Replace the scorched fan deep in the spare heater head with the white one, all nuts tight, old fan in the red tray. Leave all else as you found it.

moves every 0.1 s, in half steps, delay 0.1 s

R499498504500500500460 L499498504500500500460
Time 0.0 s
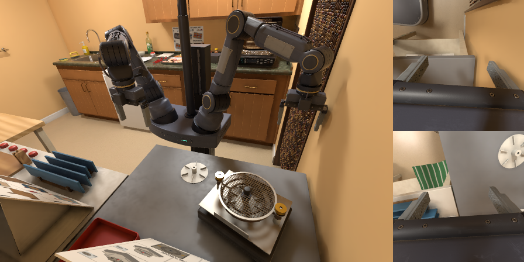C534 R437585392500600500589500454110e414525467 L584598389500600500589500454110e540518450

R488494510500516500460 L483492505500496500460
R467486522498540499460 L460482505500490500460
R442476537498558499500 L431470509498486499500
R426470548500564500460 L409460510498484499460
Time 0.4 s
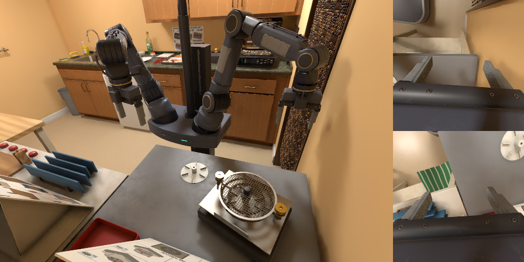C534 R433583394500600500579500438095e413524469 L579596390500600500591500458087e539518453

R417466553500564500460 L397458510500484500460
R415466554500562500465 L395458509502484501460
R426470548500562500500 L396458512499484502473
R442476539500562500500 L394456511499484502500
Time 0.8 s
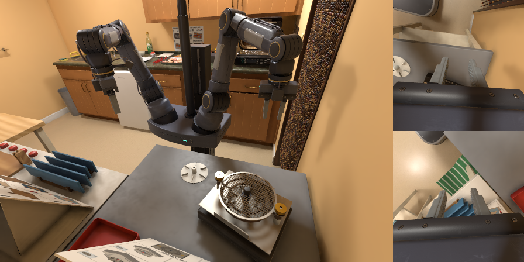C534 R415577405500600500543500410038e408520482 L558588391501600500595499469029e534517464

R466484524500546500500 L397458510499484502500
R486494510 L397458508502484501500e489500519
R497498503500504500500 L397458510502484501500
L395458509501484503500
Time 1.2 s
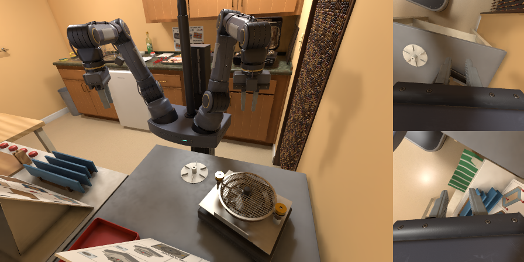C534 R409574409500600499517499402038e407519487 L536579393501600500598499481024e532517471

L395458509499484502500
L397458510499484502500
L399458510499484502500
L397458510499484502500
